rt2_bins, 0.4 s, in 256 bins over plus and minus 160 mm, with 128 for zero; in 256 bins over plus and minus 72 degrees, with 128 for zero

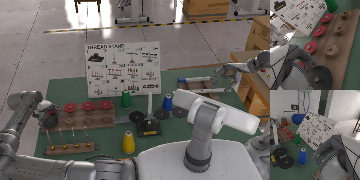R 562 -293 243, -17 45 -88, 82 56 14, 44, tips 14 21 134, 26 81 135, 7 81 136, -11 43 71. L 645 526 37, 0 0 -100, -76 65 0, 83, tips 11 -1 134, 25 -101 135, 7 -101 135, -11 -44 71. Base. Camera -358 210 1028, 76 -9 -64, -12 -99 -1

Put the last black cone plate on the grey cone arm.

0 128 128 128 128 128 128 145 128 128 128 128 128 128 128 128 128 128 128 128 128 128 128 128 128 128 70 129 124 128 128 133 128 128 132 128 128 128 128 128 128 128
